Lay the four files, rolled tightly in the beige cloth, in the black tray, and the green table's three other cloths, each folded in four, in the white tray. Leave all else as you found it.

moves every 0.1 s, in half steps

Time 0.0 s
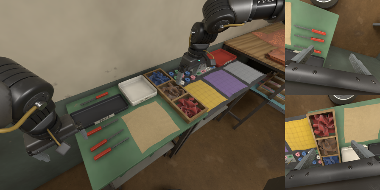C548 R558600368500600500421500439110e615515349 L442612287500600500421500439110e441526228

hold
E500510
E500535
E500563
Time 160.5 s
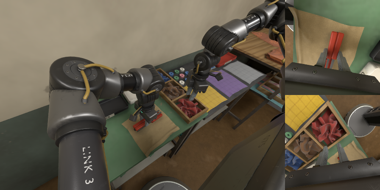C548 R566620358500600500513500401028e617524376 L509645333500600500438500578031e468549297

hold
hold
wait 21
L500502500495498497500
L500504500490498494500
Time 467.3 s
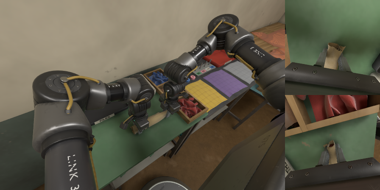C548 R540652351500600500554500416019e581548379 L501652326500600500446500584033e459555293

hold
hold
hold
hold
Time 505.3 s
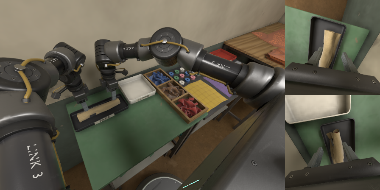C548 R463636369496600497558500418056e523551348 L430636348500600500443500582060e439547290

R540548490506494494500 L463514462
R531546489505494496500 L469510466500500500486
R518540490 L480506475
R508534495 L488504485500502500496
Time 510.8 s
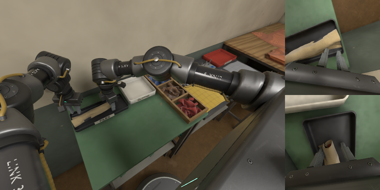C548 R461651361500600500561500420050e518562341 L420641342500600500400500495025e432555285

L499506502500466500497
L499506502500468500500
L500506500500468500500e504504505
L500506500500472500500
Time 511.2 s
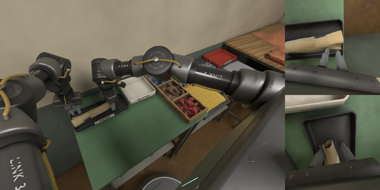C548 R461651361500600500561500420050e518562340 L420642343500600500404500471022e433556285

L499506502500474500500e503496502
L500508500500476500500
L499504502500478500500
L501504503500482500500
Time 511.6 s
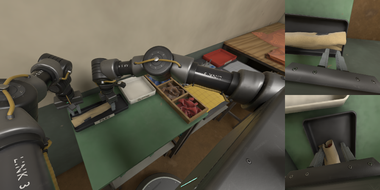C548 R461651361500600500561500420050e518562341 L420644343500600500410500456022e433556286

R501500498 L501510498500486500500
L500512500500490500500
L500520500500492500500
L500524500500494500500
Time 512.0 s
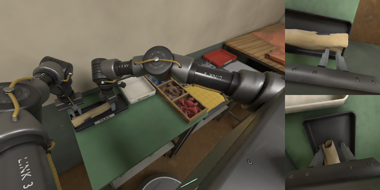C548 R461651361500600500561500420050e518562341 L420647343500600500414500449022e434559286

L500524500500496500500
L500514500
hold
hold
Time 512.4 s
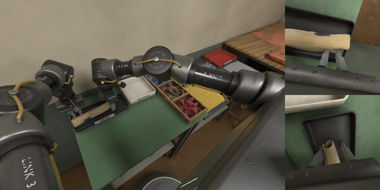C548 R461651361500600500561500420050e518562341 L420650343500600500415500448022e434561287

hold
hold
hold
hold
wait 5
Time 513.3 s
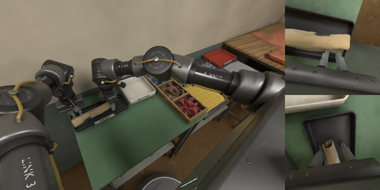C548 R461651361500600500561500420050e518562341 L420650343500600500415500448022e434561287

hold
hold
hold
hold
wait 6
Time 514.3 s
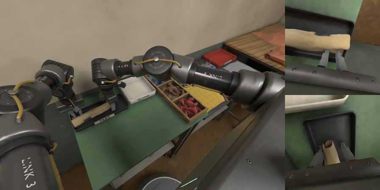C548 R461651361500600500561500420050e518562341 L420650343500600500415500448022e434561287

hold
hold
hold
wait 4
L500504500
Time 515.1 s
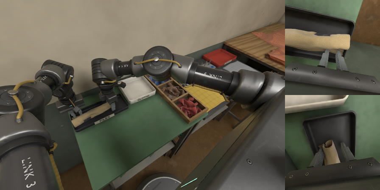C548 R461651361500600500561500420050e518562341 L420650343500600500415500448022e434561287

L503508499
L503506499
L500502500501500498497
L500498500501500498496
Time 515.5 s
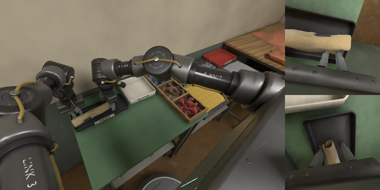C548 R461651361500600500561500420050e518562341 L420651343500600500415500448022e434562287

L500498500500500500508
hold
L500500500
hold
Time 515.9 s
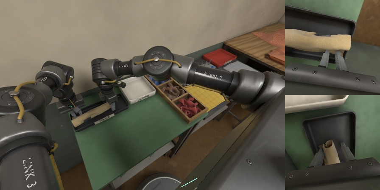C548 R461651361500600500561500420050e518562341 L420651343500600500415500448020e434562287

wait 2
L501502498
L501504498
L500506500
hold
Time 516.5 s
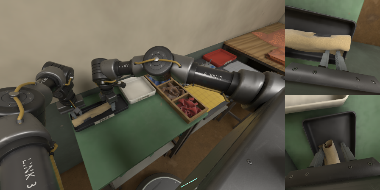C548 R461651361500600500561500420050e518562341 L420652343500600500415500448019e434562287

L500506500
hold
hold
L500506500500500500496
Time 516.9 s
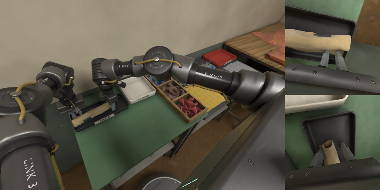C548 R461651361500600500561500420050e518562341 L420652343500600500415500448020e434562287

hold
hold
L500504500
L500504500500500500496
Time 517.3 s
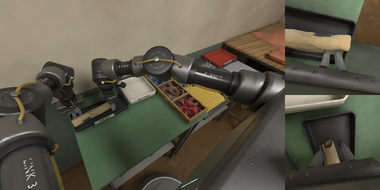C548 R461651361500600500561500420050e518563341 L420652343500600500415500448012e434562287

hold
hold
L501506498
L501506498500500500497
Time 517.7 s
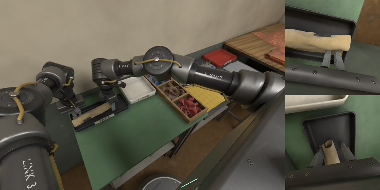C548 R461651361500600500561500420050e518562341 L420652343500600500415500448008e434562286

hold
L500504500
hold
L500506500498500499495
hold
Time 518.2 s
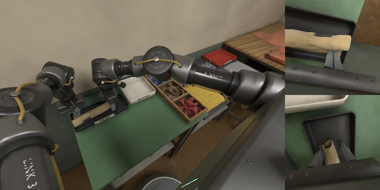C548 R461651361500600500561500420050e518562341 L420652343500600500415500448002e434562287

L500504500500500500500
hold
L500506500
hold
hold
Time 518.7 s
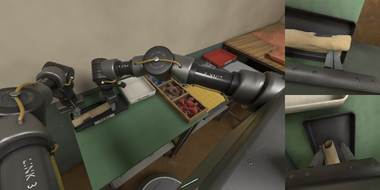C548 R461651361500600500561500420050e518562341 L420652343500600500415500448002e434562287

L500504500
hold
L500506500
hold
hold
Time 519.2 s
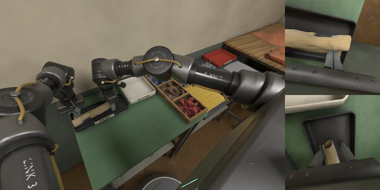C548 R461651361500600500561500420050e518562341 L420652343500600500415500448002e434562287

hold
hold
hold
hold
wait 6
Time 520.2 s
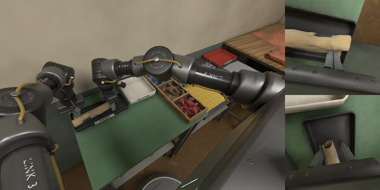C548 R461651361500600500561500420050e518562341 L420652343500600500415500448002e434562287

hold
hold
hold
hold
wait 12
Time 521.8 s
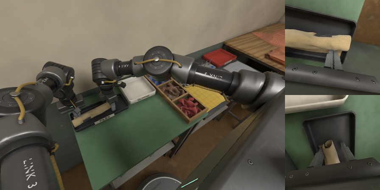C548 R461651361500600500561500420050e518562341 L420652343500600500415500448002e434562287

L500500500
L502498501
L503496502
L505496503
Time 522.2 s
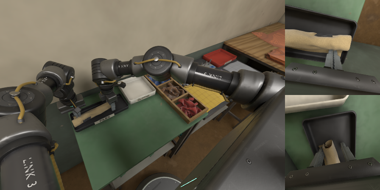C548 R461651361500600500561500420050e518562341 L420651343500600500415500448002e434562287

L508496505
L512498508
L514500511
L516500512
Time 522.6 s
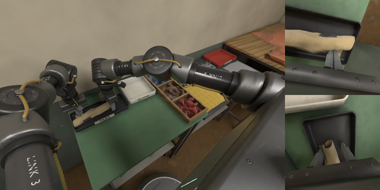C548 R461651361500600500561500420050e518562341 L423651345500600500415500448002e436562288

L517500514
L517500514
L515500510
L512500508
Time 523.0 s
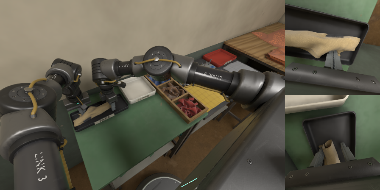C548 R461651361500600500561500420050e518562341 L426651347500600500415500448002e439563290

L508500505
hold
L502500501501500498500
hold
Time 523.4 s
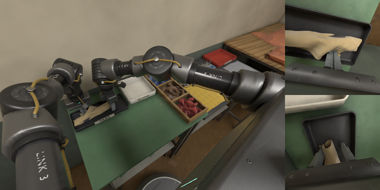C548 R461651361500600500561500420050e518562341 L427651348500600500415501448002e439563291

hold
hold
hold
hold
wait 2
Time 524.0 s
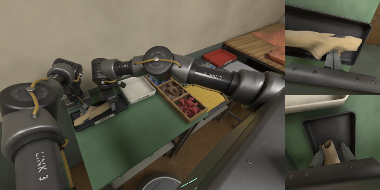C548 R461651361500600500561500420050e518562341 L427651348500600500415501448002e439563291

hold
hold
hold
hold
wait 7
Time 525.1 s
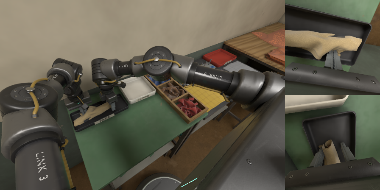C548 R461651361500600500561500420050e518562341 L427651348500600500415501448002e439563291

hold
hold
hold
hold
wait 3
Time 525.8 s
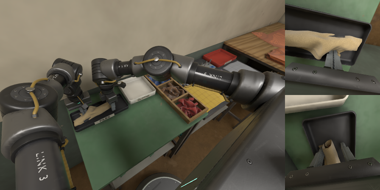C548 R461651361500600500561500420050e518562341 L427651348500600500415501448002e439563291

hold
hold
hold
hold
R500494500 L496498495
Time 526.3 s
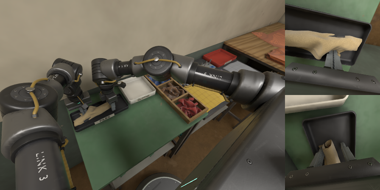C548 R461651361500600500561500420050e518562341 L427651348500600500415501448002e439563291

R502486501 L489498491497500501500
R502478504 L484498488
R500474507500502500492 L485498486
R498470515501510498500 L484498485
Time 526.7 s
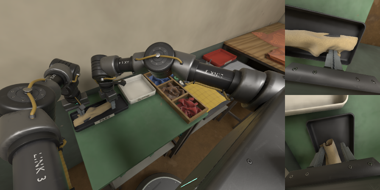C548 R461647362500600500560500420050e518560342 L424651346500600499415500448002e438562290

R494466525501520498486 L481498485
R491468525500524500500e489498481 L483498486
R492474523500522500500e491496487 L488498490
R498486515500512500500
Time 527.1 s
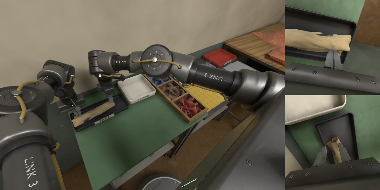C548 R459641367501600500548500412036e516559338 L421650343500600499415500448002e435562287

hold
L500500500
R500500500
hold
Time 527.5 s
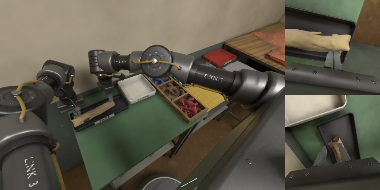C548 R459640368500600500546500411036e516559338 L421650343500600499415500448002e435562287

hold
hold
hold
hold
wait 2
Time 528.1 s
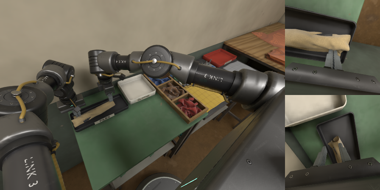C548 R459640368500600500546500411036e516559338 L421650343500600499415500448002e435562287

hold
hold
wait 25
R492508483496492507506
R483516468491482513510
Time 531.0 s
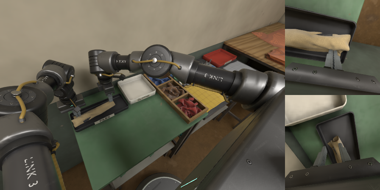C548 R459641366499600499548500412040e517559339 L421650343500600499415500448002e435562287

R481522467491482513500
R483524475494488510500
R487528482497494505500
R494528491
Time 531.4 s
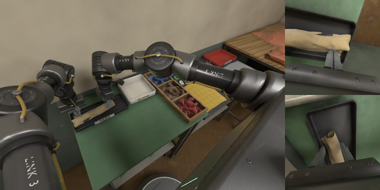C548 R455646361492599494556500417046e518560342 L421650343500600499415500448002e435562287

R498526496
R501522498
R506514494
R509506489
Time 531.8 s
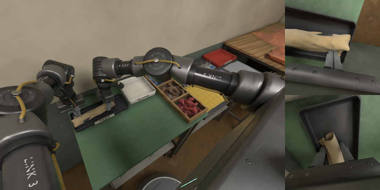C548 R455651360492599494556499417046e518564341 L421650343500600499415500448002e435562287

R512500484
R515498481
R512496481
R508494488
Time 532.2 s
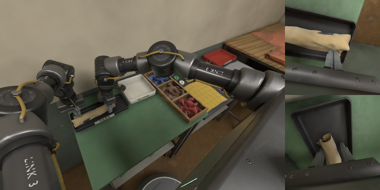C548 R458651356492599494556500417046e521561347 L421650343500600499415500448002e435562287

R504486498
R505476508500500500497
R505468518501502498500
R508468529502506497490
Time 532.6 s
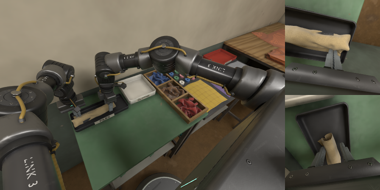C548 R459646358492600494556500417043e523558349 L421650343500600499415500448002e435562287

R511470543503514492500
R513476551505520489500
R507486533504516493500
R502494511
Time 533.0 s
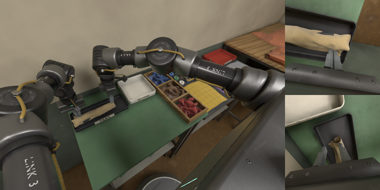C548 R461641366497600498546499411036e520557344 L421651343500600499415500448002e435562287

hold
hold
R500500500501502498500
R498502499501506498497
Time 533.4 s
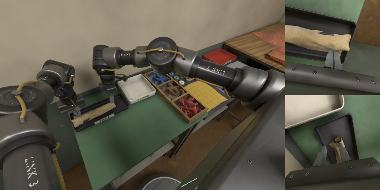C548 R461641367497600498545500411036e519557344 L421650343500600499415500448002e435562287

R498502499500510500500
R499502502501514503500
R499502502501520503500
R499504502500526500500
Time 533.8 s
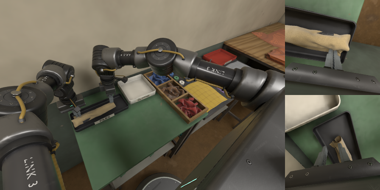C548 R461642367496600499536500407033e520558344 L421650343500600499415500448002e435562287

R499504502500530500500e496508495
R496504500502530501496e501500503
R496504502502532501500
R498504503502536501500e498502499
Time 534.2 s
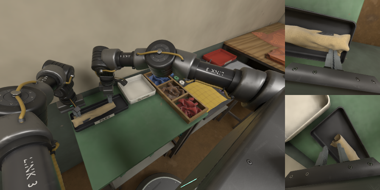C548 R460642367496600500514501401029e519559343 L421651343500600499415500448002e435562287

R498504503501536503500
R496504502501536503500
R497504501499536502500
R497504501501536503496e500506500
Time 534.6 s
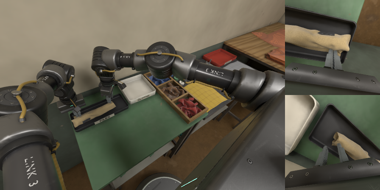C548 R459643368495600502487501401029e519561343 L421650343500600499415500448002e435562287

R496506502501534503500e501504503
R496506502501532503495e501504503
R497506501499530502500
R496504502499526502500e498502499
